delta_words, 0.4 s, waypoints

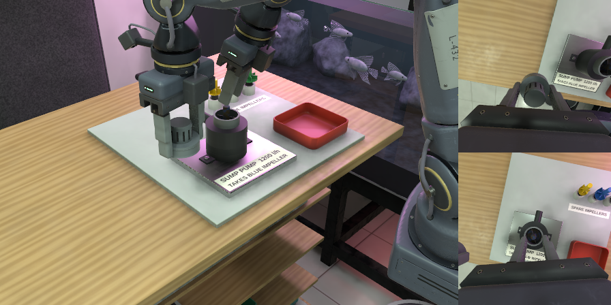R 5 401 820, -28 95 15, 49 0 87, 32. L -72 399 653, 0 100 0, 63 0 78, 58. Camera 549, 0 54 84, 100 0 0

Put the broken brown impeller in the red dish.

R left 6 down 1 near 1 tipaway 1 ccw 2 tipleft 2 L right 0 close 10
